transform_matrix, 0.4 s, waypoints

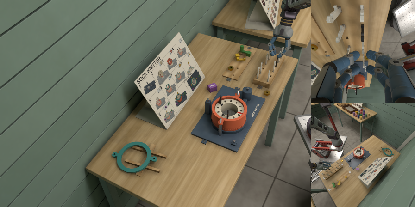R 410 -442 144, 27 37 -89, -81 59 0, 13, tips 18 -14 147, 18 15 146, -18 14 147, -18 -15 146. Camera 1029 940 1335, 2 -69 -72, -99 8 -10
matrix: -0.524 -0.808 0.269 0.410 -0.717 0.589 0.372 -0.442 -0.459 0.002 -0.888 0.144; gripper: 0.013; thumb: 0.018 -0.014 0.147; index: 0.018 0.015 0.146; middle: -0.018 0.014 0.147; ring: -0.018 -0.015 0.146

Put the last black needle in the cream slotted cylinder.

matrix: -0.524 -0.810 0.264 0.400 -0.721 0.586 0.369 -0.454 -0.453 0.003 -0.891 0.114; gripper: 0.012; thumb: 0.018 -0.014 0.146; ring: -0.018 -0.014 0.146
